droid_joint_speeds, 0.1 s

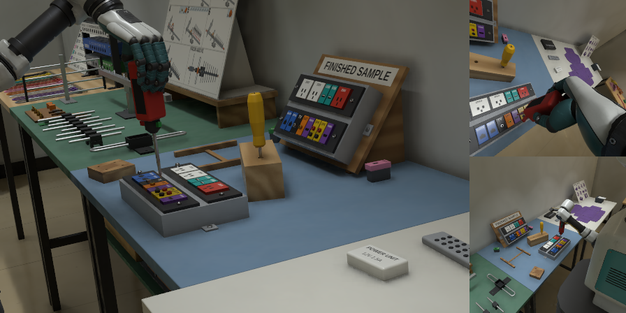R joints 15 34 110 2 -103 51, 437 -463 245, -5 -4 -100, 60 -80 1, 35, tips 26 22 124, 20 73 126, 3 71 125, -12 64 121, -27 68 110. Torso joints 443. Base. Camera 50 -1807 455, 36 90 -25, 91 -40 -10

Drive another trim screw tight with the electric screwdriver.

[0.27, -1.12, 0.00, -1.25, -0.26, -0.51, 0.80, 0.000, 0.000, 0.000, 0.000, 0.000, 0.000, 0.000, 0.000, 0.000, 0.000, 0.000, 0.000, 0.000, 0.000, 0.000, 0.000, 0.000, 0.000, 0.00]
